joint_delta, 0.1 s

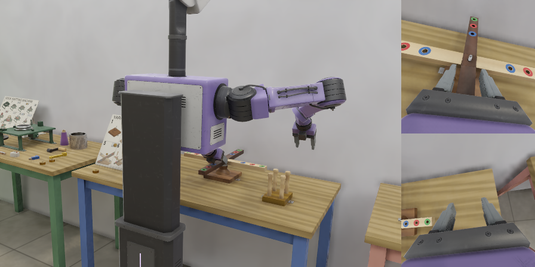R joints 115 64 48 102 57 49 36, 612 -350 227, 57 1 -82, 1 -100 0, 61. L joints 78 23 60 101 -16 83 91, 554 53 102, 83 -1 -56, -2 -100 0, 55. Torso joints 833. Base. Camera -1079 -696 636, 86 46 -22, 47 -88 3

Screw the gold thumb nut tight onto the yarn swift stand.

R501501500501499500500500 L510506495527494522496500
